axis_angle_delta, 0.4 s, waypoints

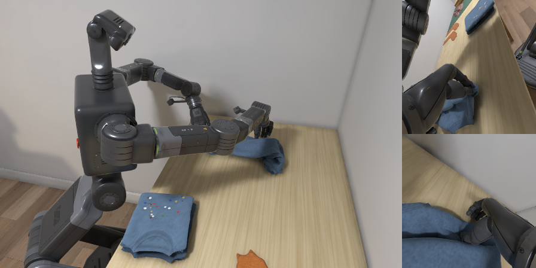R 658 73 20, 0 1 -100, 69 73 0, 46, tips 15 17 124, 21 77 125, 4 77 125, -12 77 122, -28 80 109. L 389 115 52, 18 -11 -98, 18 98 -8, 0, tips 12 -42 125, 22 -50 125, 7 -53 127, -13 -47 121, -28 -48 109. Base. Camera 23 -952 791, 28 80 -54, 94 -33 -1

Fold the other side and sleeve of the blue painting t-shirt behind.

right position: 0.0 0.0 -0.7; gripper: 4.6; thumb: 0.0 0.0 -0.1; index: 0.0 0.0 0.0; middle: 0.0 0.0 0.0; ring: 0.0 0.0 0.0; little: 0.0 0.0 0.0
left position: 0.0 0.0 0.0; thumb: 0.9 -4.2 -2.2; index: -0.4 2.3 -1.2; middle: -0.2 1.4 -0.8; ring: 0.0 0.0 0.0; little: 0.0 -0.1 0.0
base: 0.0 0.0 0.0
